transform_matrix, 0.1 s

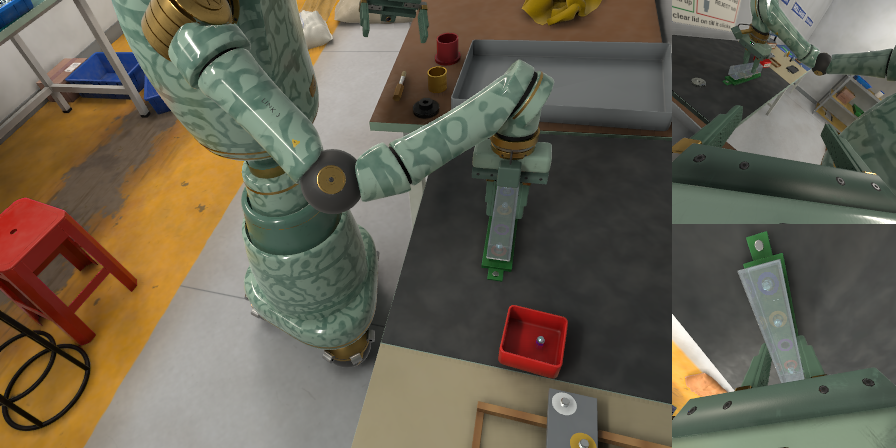R 514 -317 54, -3 -14 -99, 98 -21 0, 35. L 334 48 199, 7 -96 -28, -94 -15 31, 110. Base. Camera 398 -884 682, -20 64 -74, 98 10 -18
right matrix: 0.208 0.977 -0.034 0.514 0.967 -0.211 -0.139 -0.317 -0.143 -0.003 -0.990 0.054; gripper: 0.035
left matrix: 0.344 -0.937 0.065 0.334 -0.240 -0.155 -0.958 0.048 0.908 0.315 -0.278 0.199; gripper: 0.110
base: 0.000 0.000 0.000

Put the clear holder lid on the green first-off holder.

right matrix: 0.214 0.976 -0.041 0.514 0.966 -0.218 -0.136 -0.317 -0.142 -0.011 -0.990 0.049; gripper: 0.031
left matrix: 0.344 -0.937 0.065 0.334 -0.240 -0.155 -0.958 0.048 0.908 0.314 -0.278 0.199
